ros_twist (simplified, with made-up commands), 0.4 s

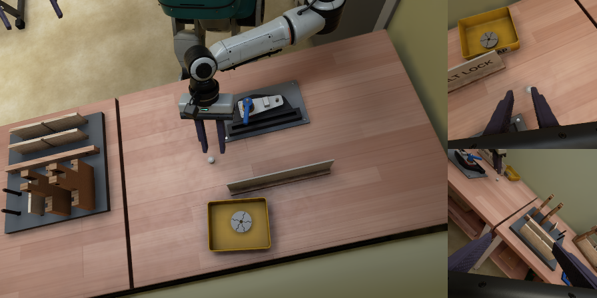R 333 -396 236, 71 44 -54, 69 -60 42, 128. L 602 154 73, 42 3 -91, 8 -100 0, 37. Base. Camera 867 347 867, -31 -19 -93, -17 97 -14

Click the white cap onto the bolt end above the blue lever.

right_twist: {linear: {x: 0.000, y: 0.000, z: 0.000}, angular: {x: 0.00, y: 0.00, z: 0.00}}
right_gripper: {position: 0.128}
left_twist: {linear: {x: 0.035, y: -0.032, z: -0.063}, angular: {x: 0.00, y: 0.00, z: -0.05}}
left_gripper: {position: 0.038}
cmd_vel: {linear: {x: 0.000, y: 0.000}, angular: {z: 0.000}}
